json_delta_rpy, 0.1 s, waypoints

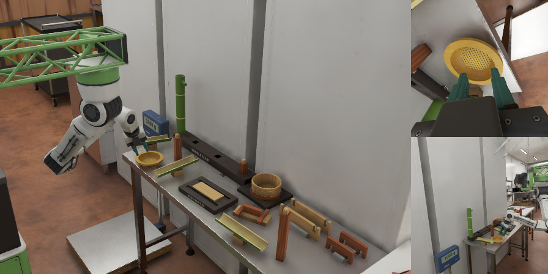R 629 307 91, 37 15 -92, -88 36 -30, 38. Camera -197 -1295 1048, 54 72 -45, 80 -60 1

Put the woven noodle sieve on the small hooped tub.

{"arm": {"position": {"x": -29.7, "y": 35.1, "z": -5.9}, "rotation": {"roll": -0.9, "pitch": -0.9, "yaw": 6.6}}}
